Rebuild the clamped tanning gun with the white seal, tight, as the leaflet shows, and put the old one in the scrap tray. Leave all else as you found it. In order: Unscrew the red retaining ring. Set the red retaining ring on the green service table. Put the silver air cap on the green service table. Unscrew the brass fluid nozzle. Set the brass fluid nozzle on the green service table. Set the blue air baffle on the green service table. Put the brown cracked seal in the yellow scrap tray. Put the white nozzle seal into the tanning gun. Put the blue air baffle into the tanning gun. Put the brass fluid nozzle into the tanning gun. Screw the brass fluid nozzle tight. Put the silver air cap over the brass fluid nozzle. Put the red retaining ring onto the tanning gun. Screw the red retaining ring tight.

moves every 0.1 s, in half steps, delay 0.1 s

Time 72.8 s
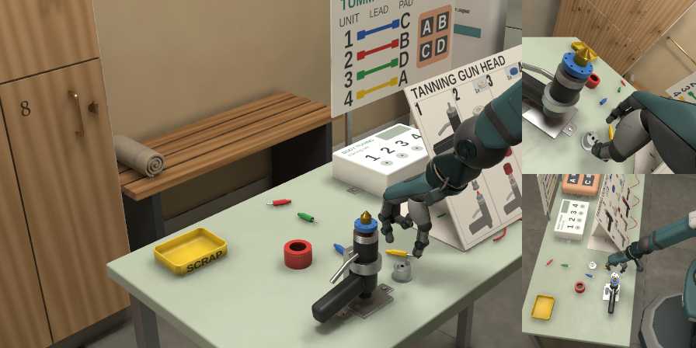C526 R548657509497600497438500578027t515518624i515576626m507544574e616549439

R487388488500494498500
R479394479500490498500
R459414460502482498500
R441440444503474496500
R434476437503470496500
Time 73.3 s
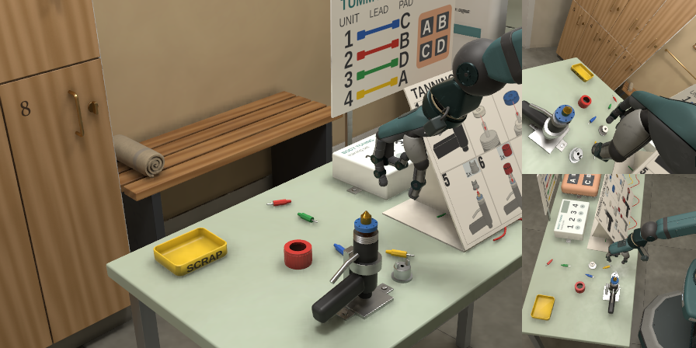C526 R544632506497600498433500574027t515518624i515576626m507544574e626549428

R436510437503472496500
R455534456502482498500
R479544479500492500500
R493540491
R497526496
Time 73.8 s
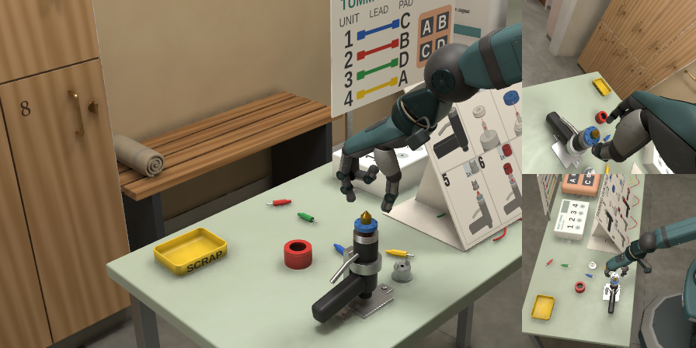C526 R531632493500600500419500558027t515518624i515576626m507544574e624549431

hold
hold
hold
Rt500511500i500489500
Rt500504499i500495499
